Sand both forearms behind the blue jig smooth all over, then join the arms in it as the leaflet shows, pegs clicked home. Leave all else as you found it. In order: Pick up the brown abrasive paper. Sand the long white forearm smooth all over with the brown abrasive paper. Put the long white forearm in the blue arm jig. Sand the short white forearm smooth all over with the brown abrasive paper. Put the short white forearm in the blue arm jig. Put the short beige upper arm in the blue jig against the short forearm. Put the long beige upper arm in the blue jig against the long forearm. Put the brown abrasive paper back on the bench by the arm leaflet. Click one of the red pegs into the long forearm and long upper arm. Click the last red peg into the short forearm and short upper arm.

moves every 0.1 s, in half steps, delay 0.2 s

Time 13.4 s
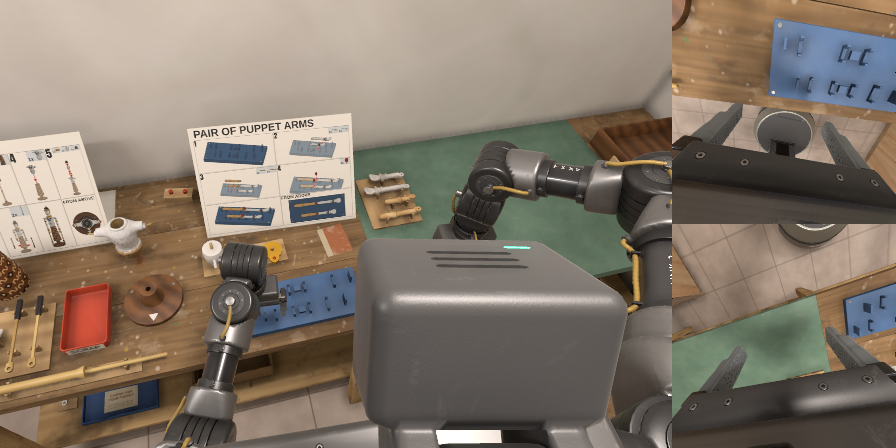C553 R576710383500600500401500483110e623615353 L470733361500600500599500517110e459696286

hold
L500498503
L499494508504506502500
L501488523511514506500
L502480538519522510500
L506468556525532513500
L512458569530542516500
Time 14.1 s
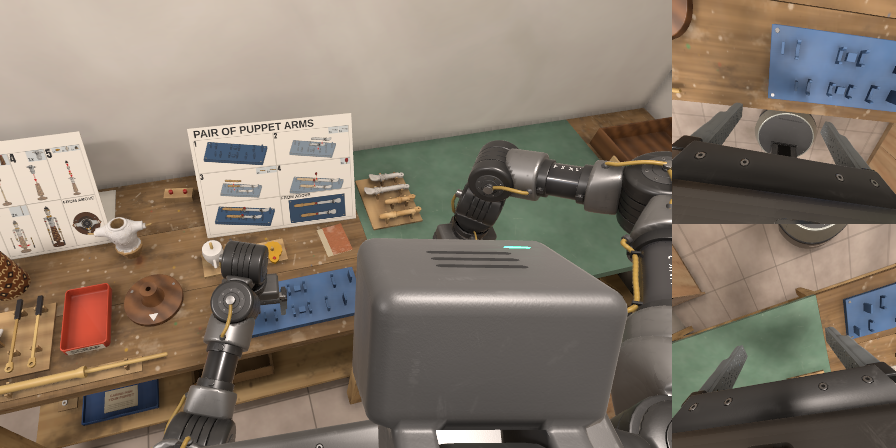C553 R576710383500600500401500483110e623615353 L470731364497600504599502511110e458695287

L522448579537554521500
L533440583541564525500
L547430584546572529500
L563424581548578530500
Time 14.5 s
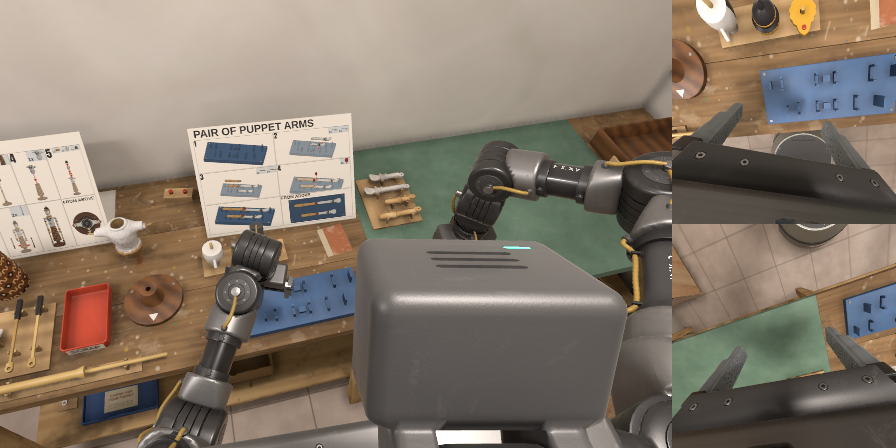C553 R576710383500600500401500483110e623615353 L473723377490596528597515482110e453692293

L579426569546582531500
L594432553544590536500
L606446527541596538500e441454549
L608468499534602539500e436448548
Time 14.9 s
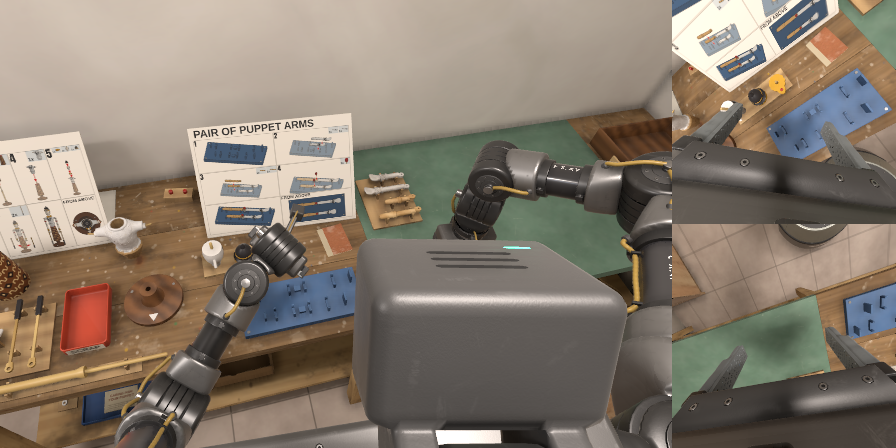C553 R576710383500600500401500483110e623615353 L486709392495580560571545446110e443686301

L600496468526608541500e435442547
L578518443517608544500e430434545
L538506446514596541500e423416552
L496472469512574532500e417394557
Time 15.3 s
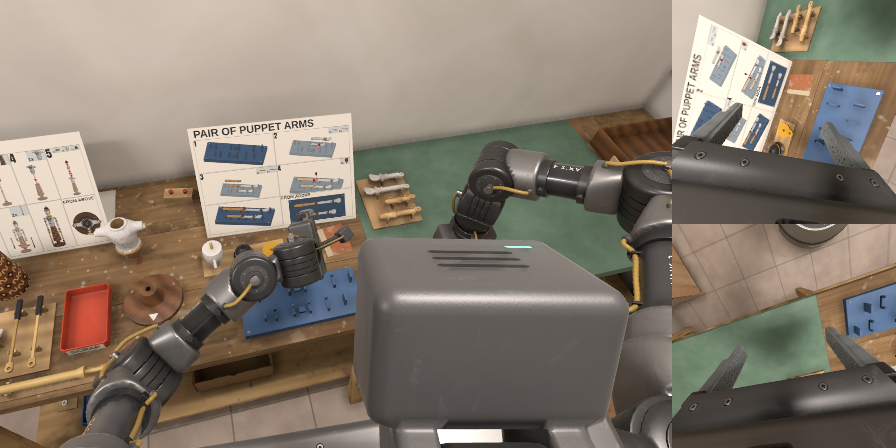C553 R577710383500600500401500483110e623615353 L506704391521567571508571430110e431675311

L465448488508556525500e421378556
L444442488504548523500e420366546
L423450479498542525500e421364532
L404456472492536528500e424358519
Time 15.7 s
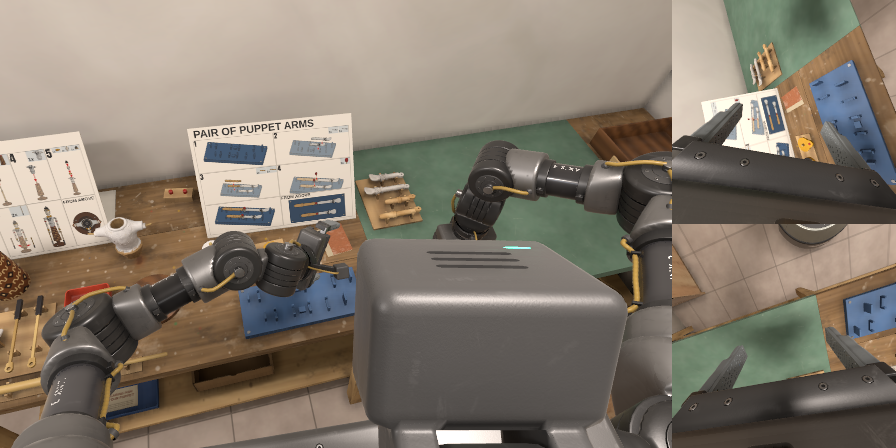C553 R576710383500600500401500483110e623615353 L505699385538569562461573444110e415653321

L387460466487528530500e429358507
L372460460482522531500e430360492
L363460453477514531500e436366482
L358458447475508530500e440372470
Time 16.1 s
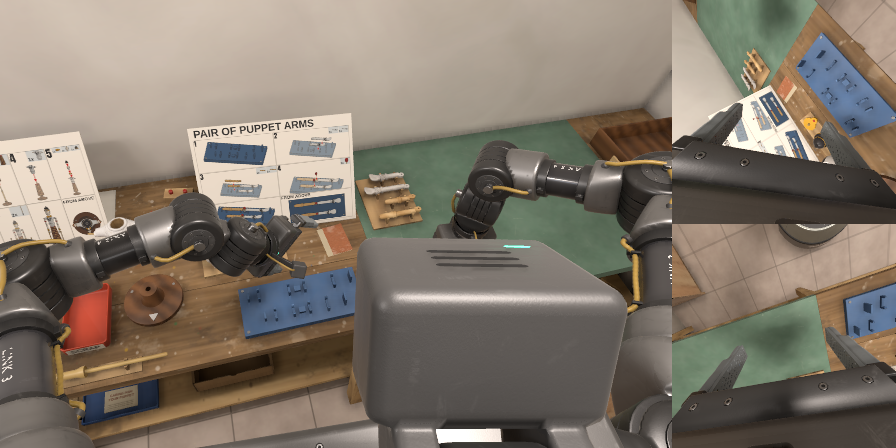C553 R576710383500600500401500483110e623615353 L486691379537578550436560452110e401626322

L358456441474502528500e449382463
L359454432473496527500e451390453
L366454429472492522500e457400448
L373454425472488519500e460410442
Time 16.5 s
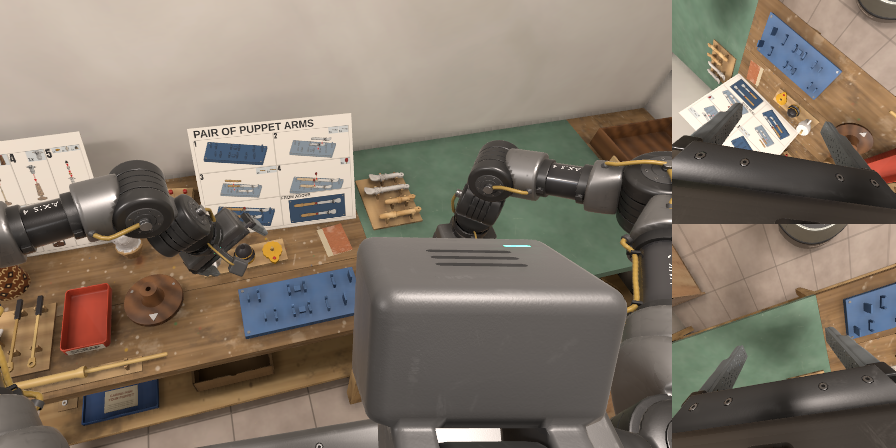C553 R576710383500600500401500483110e622615353 L458683369522591535424539448110e389603315

L385452423475486517500e463422439
L399456421475484514500e471430443
L413460425476484513500e474442446
L424462428478484508500e479452449
